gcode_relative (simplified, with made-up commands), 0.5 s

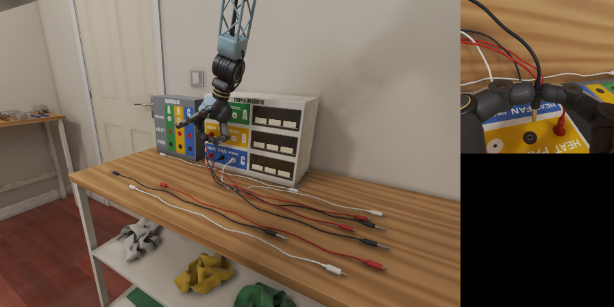R 707 180 978, 3 33 -94, -8 94 33, 4, tips 0 -15 156, 30 124 158, 0 12 158, -30 126 155. Camera 39 -326 1222, 81 49 -33, 53 -85 3

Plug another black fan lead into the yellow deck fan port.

G91 G1 X26.6 Y4.1 Z-9.1 A0.1 B0.1 C-1.8 S0.0
